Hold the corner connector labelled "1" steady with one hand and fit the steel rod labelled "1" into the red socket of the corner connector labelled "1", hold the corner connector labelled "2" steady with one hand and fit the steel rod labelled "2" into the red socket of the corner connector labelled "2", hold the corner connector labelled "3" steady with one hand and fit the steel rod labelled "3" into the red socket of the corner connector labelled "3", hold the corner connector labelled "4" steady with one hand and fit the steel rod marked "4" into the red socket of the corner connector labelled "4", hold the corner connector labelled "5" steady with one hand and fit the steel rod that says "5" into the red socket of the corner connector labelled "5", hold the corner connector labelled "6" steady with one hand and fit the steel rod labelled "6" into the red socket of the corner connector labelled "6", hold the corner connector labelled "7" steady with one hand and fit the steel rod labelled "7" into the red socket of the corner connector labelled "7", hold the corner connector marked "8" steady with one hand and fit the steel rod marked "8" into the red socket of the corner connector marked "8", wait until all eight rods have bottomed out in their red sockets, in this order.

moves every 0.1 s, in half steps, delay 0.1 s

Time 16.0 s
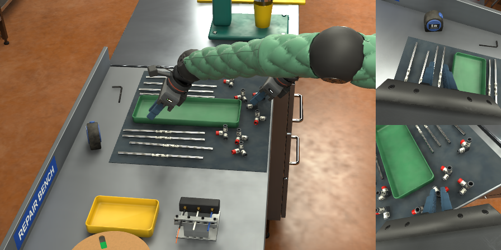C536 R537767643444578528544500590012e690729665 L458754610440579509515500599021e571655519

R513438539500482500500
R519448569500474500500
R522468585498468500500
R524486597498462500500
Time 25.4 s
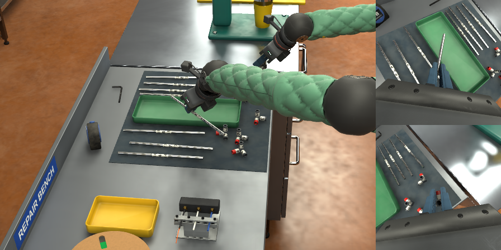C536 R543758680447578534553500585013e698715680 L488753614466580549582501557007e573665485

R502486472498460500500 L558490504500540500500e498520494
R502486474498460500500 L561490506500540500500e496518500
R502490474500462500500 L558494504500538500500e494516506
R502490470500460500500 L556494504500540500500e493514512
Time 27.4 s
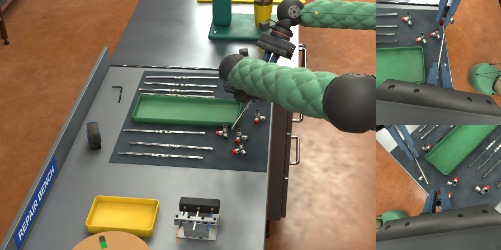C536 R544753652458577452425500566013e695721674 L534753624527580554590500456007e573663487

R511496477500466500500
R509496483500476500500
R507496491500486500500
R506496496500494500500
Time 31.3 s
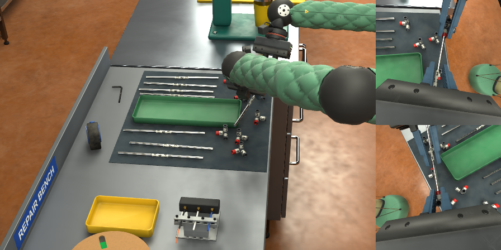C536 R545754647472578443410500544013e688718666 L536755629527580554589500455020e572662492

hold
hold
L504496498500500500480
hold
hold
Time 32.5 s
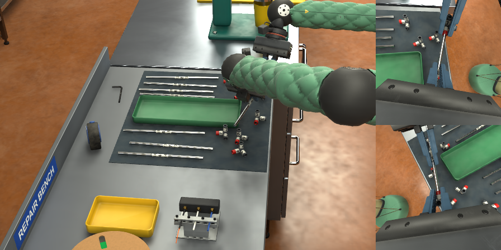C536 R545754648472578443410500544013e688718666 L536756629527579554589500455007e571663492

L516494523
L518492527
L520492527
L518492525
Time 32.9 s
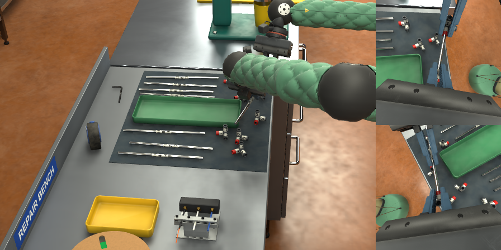C536 R546754650473579445411500545013e689718667 L537756632527580554590500456007e571661495

L517494521502500500500
hold
hold
hold
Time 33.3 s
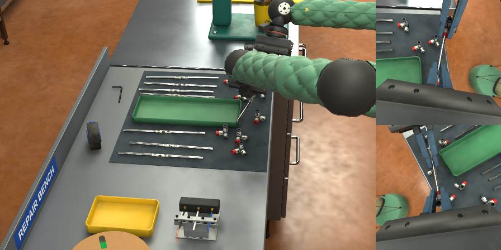C536 R546754650473579445411500545013e689718668 L538756633526580554590500456007e571660496

L506492504
L501492492
L497494482
L495494478
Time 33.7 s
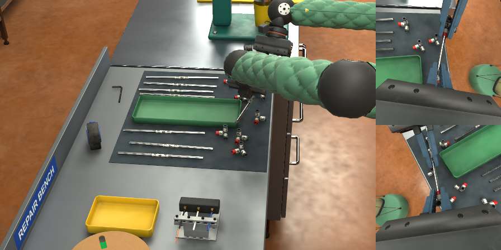C536 R546753648472578444410500545013e688718667 L537755631526580554590500456007e571661494

L497494484
hold
hold
L504494502
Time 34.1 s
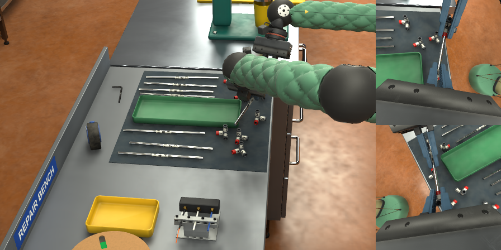C536 R545753647472577443410500544013e688718666 L536755630527580554590500456007e572661493

R506496506500500500518 L504494504
L504494502
R506496500
L504494498
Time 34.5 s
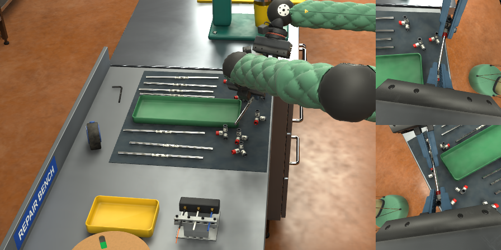C536 R545753647472578443410500544013e688718666 L536756630527580554590500456007e572661493

hold
hold
hold
hold
hold
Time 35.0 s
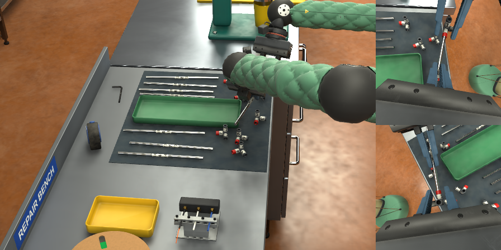C536 R545754648472577443410500544031e688718667 L537755630527580554590500456007e571662493

hold
R504492500
R506476504
R511458509 L502494496
R513444513 L493494484500498500500
R513442513 L482494473500492500500
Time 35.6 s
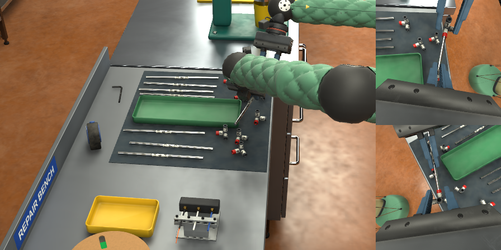C536 R546747649472577443410500544031e689715669 L536755630527580554590500456007e572662492

R509458507 L464492464500482500500
R506478504 L451490461498472500500
L448488471498466500500
L449488483498462502500
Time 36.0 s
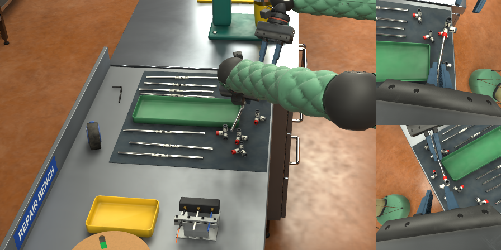C536 R547742650472578443410500544031e689713669 L527755623517580558596499472007e573661486

L449488491498460502500
L451486491500460500500
L453486489500460500500
L453488487500460500500
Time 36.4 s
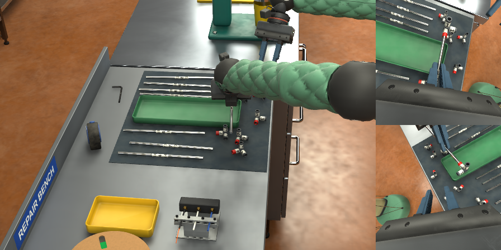C536 R547742651472577443410500544031e689713669 L517753621503580560600499497007e574656487

L453488491498460502500
L453490489498460502500
L453492489498460500500
L453494489498460500500
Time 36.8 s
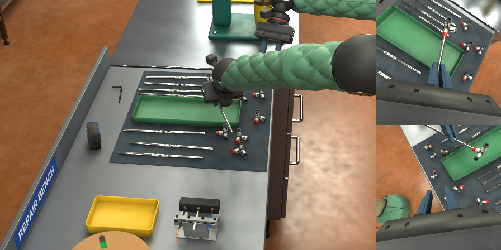C536 R547742651472577443410500544031e689713669 L506752619486580558597499525007e577646493

L453496489498460500500
L453496489498462500500
L453500487498462500500
L453502485498460502500
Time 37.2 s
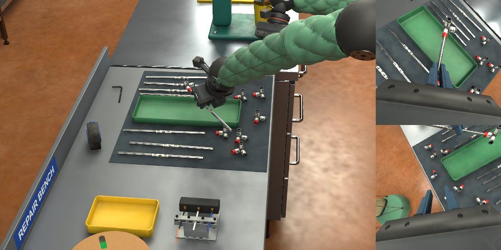C536 R547742651472577443410500544031e689713669 L494752617469581550584499554007e581632510

L453502487498460502500
L455502489498460500500
L455506487498460500500
L457508485500460500500
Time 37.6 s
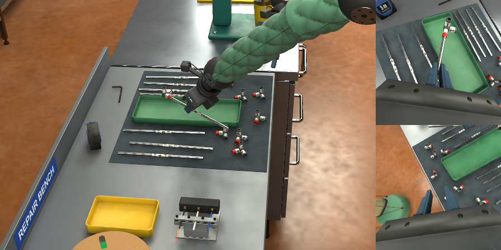C536 R547742651472577443410500544031e689713669 L484754614456581539566499575007e585625531

L461508487500464502500
L465506486498468500500e495534580
L467506488498470500500e483546553
L465508484498468500500e476554532
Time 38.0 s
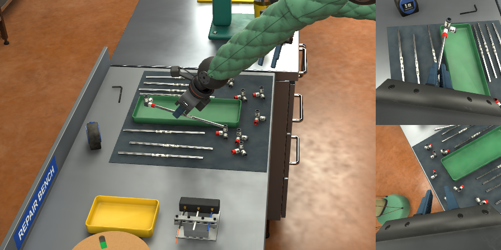C536 R547742651472577443410500544031e689713669 L476757612449581527546499589007e587626546

L461508485498464502500e472560528
L459510487500462500500e470568528
L459514487500462500500e468574528
L463528486500464500500e466584528
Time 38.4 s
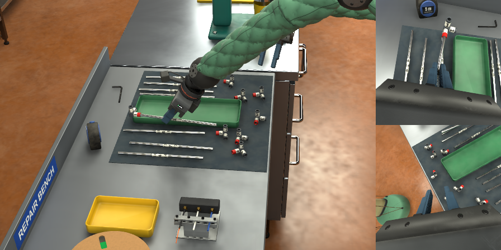C536 R547742651472578443410500544031e689712669 L467759609444582515525500597007e585630550

R504494500 L471540488498472502500e466588526
L486550493500482502500e465588516
L496548494e466580506
L502534498500498500500e470568498
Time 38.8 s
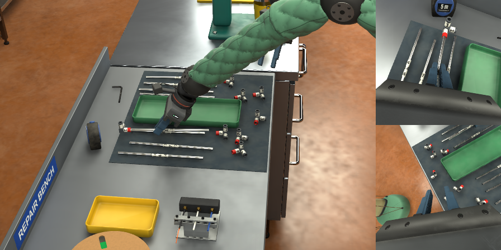C536 R547742651472577443410500544031e689713669 L461770607442582504507500600007e581643555

L504516500e476556494
L506502502e480546495
L506498502500500500514e484542497
L506496502500500500510e484540501
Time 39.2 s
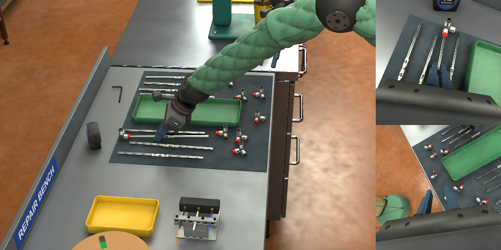C536 R547742651472577443410500544031e689712670 L461773607442582504507501600007e579645554

Le486538501
hold
hold
hold
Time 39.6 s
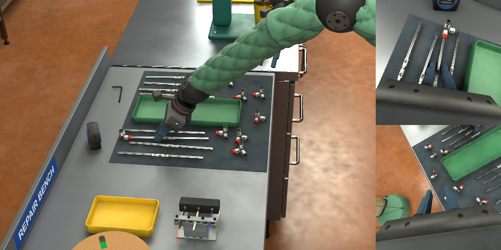C536 R547742651472577443410500544031e689712669 L461773607443582504507501600017e579645554

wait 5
L506496502
hold
hold
R506496500500500500497 L504492502
R512496507500506500500 L506476502e483530481
R521496517500514502500 L508456505500500502513e481520461
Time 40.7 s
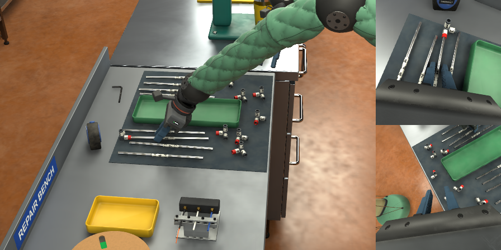C536 R547742651472578443410500545029e690713671 L461773607443582504507501600017e579645553

R534494534500526502500 L519436517e482512447
R545492543500534502500 L532422536e484510443
R551496551498538500500 L550432557500504500500e483520455
R554498553498538500500 L563450574e482532467
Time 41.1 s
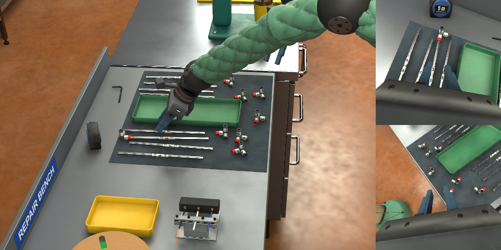C536 R554742658461578450421499561028e704718686 L466760612442581504507501600030e578640540

R552500553498538500500 L570468582502504500500e483536491
R552502555500540500500 L572474585502506500500e491528517
R551502551500538500500 L574478585500506500500e492530529
R554502553500538502500e557518536 L576482589500506502500e497526544
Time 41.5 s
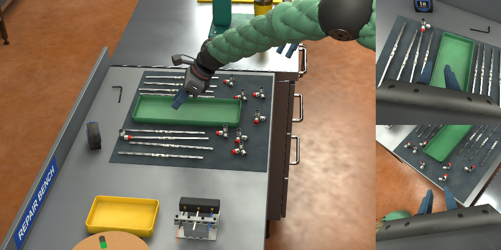C536 R563743668450577461438500579028e716721695 L477755626442581506510500599030e577641537

R554502553500538502500 L576490585e495530550
R554504553500540500500 L576496589502504500500e498532556
R554504553500540500500 L576504587500506500500e498536562
R554508553500538500500 L574510587500506500500e496546562
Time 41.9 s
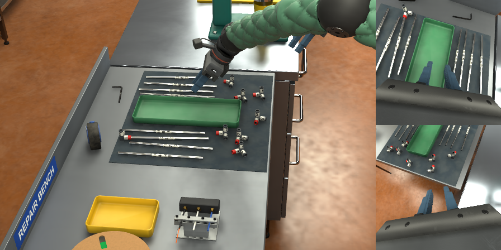C536 R573744679441577476462499593028e731722705 L492753645442581508513500599030e578642543

R554508555498538500500 L574510585500506500500e498544566
R556508554500540500500 L574516585502504500500e507536578
R556510552500538500500 L574516587502504502500e507542580
R553510549500536500500 L572518581500506502500e503554570
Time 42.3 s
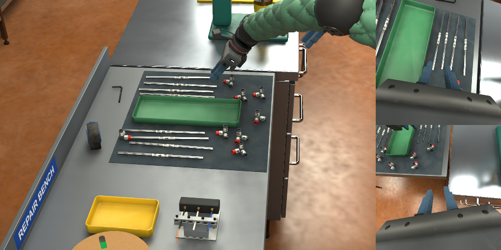C536 R585746692436577496493499600028e746722713 L509757665442581510517500598030e579647556

R541508539500528500500 L560518566e504550564
R528502524500520500500 L545512551502504500500e504544554
R515500513 L528504530e501538538
R508498503 L513500509
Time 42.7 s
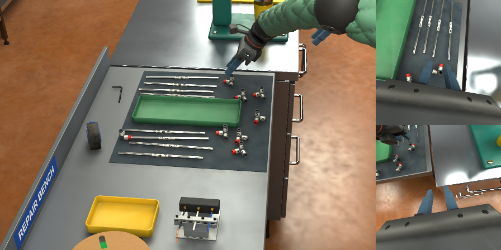C536 R592748699436577508512500599028e752723715 L520760679442581512520500598030e579653563

hold
L504494500
hold
hold
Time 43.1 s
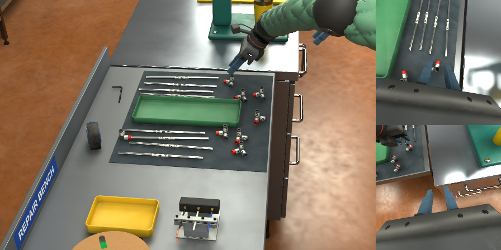C536 R593749699436577508512500599028e752723715 L521761679442581513521499598030e579653563

R502496500
L502496498
hold
hold
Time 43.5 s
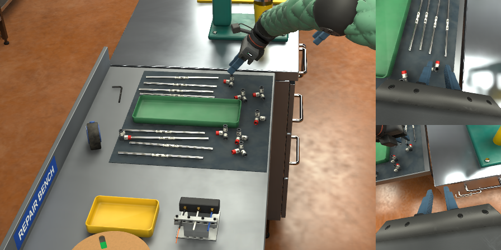C536 R593749699436577508512500599028e752723715 L521761679442581513521499598030e579653563

R504496498
hold
R502498498
R502498498
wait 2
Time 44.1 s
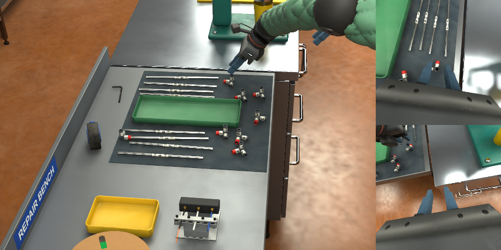C536 R593749699436577508512500599028e752723715 L521760679442581513521499598030e579653563

L502498502500510502500
L502500504500520502500
L502502502500530502500
L502504502500536502500
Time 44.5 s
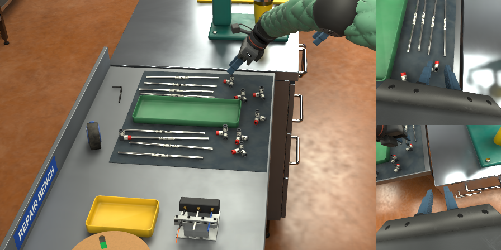C536 R593749699436577508512500599028e752723715 L521761680442580517527499596030e579653562

L502504500500540502500
L502506500500540502500
L504510502500538502500
L504516502500534502500
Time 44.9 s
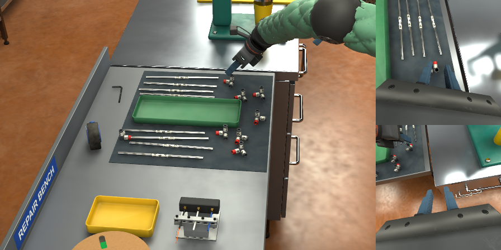C536 R593749699436577508512500599028e752723715 L521763680449579533555500584030e576655554

L504522502502524502500e495528514
L504526500502512500500e502520530
R504496500 L504518500500504500500e506514534
hold
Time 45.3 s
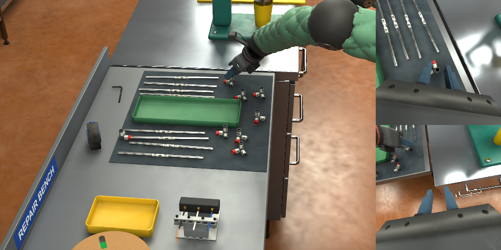C536 R593749699436577508512500599028e752723715 L521768681454579540566500575030e575656553

hold
hold
R502496498 L504496498500500500470
hold
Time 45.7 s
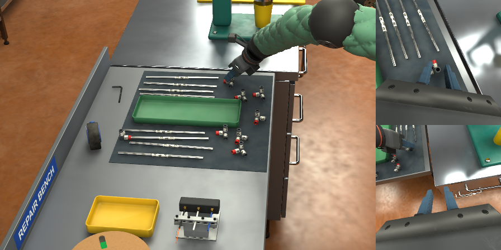C536 R593749699436577508512500599028e752723715 L521769681454579540566500575030e575656554

hold
hold
hold
hold
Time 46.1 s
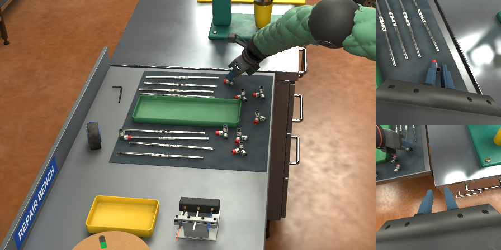C536 R593749699436577508512500599028e752723715 L521769681454579540566500575012e576656554

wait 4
L510492499
L522486499500496500500
L544482501500492500500
L564488502500488502500
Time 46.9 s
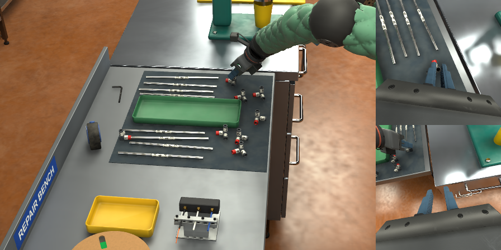C536 R592749699436577508512500599028e752723715 L524767681453579539564500577012e576654554

L570496503500486502500
L552506503500488500500
L530510502
L514508499
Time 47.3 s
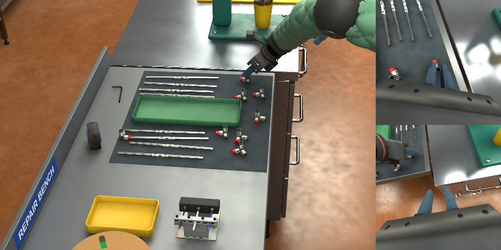C536 R593749699436577508512500599028e752723715 L535768682450579536558500581012e578652558

hold
hold
L502496498500500500518
hold
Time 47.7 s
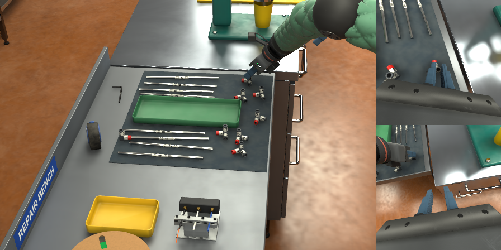C536 R592749699436577508512500599028e752723715 L535769682450579536558500581012e578652557

hold
hold
hold
hold
L506486498
